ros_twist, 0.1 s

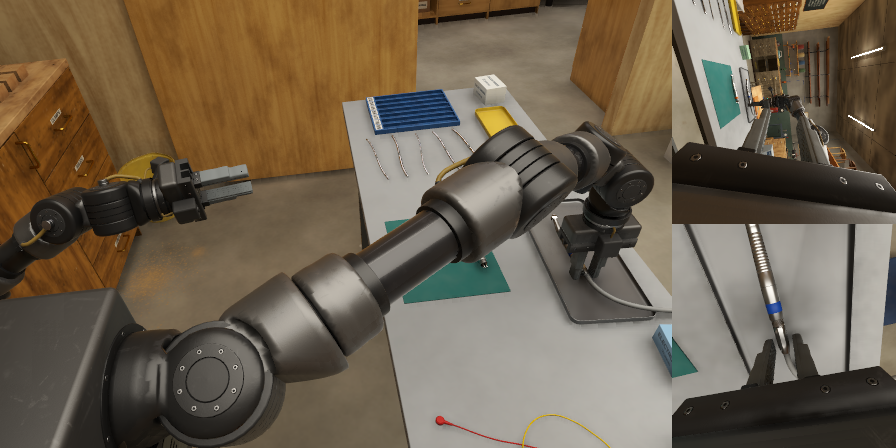R 395 -823 867, 0 -1 -100, -4 -100 1, 24. L 478 -239 1091, 17 -99 0, -32 -5 95, 36. Camera -182 -376 1542, 76 -1 -65, -8 -99 -8

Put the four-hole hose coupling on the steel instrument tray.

right_twist: {linear: {x: 0.000, y: -0.001, z: 0.000}, angular: {x: 0.04, y: 0.00, z: 0.00}}
right_gripper: {position: 0.028}
left_twist: {linear: {x: 0.000, y: 0.000, z: 0.000}, angular: {x: 0.00, y: 0.00, z: 0.00}}
left_gripper: {position: 0.036}
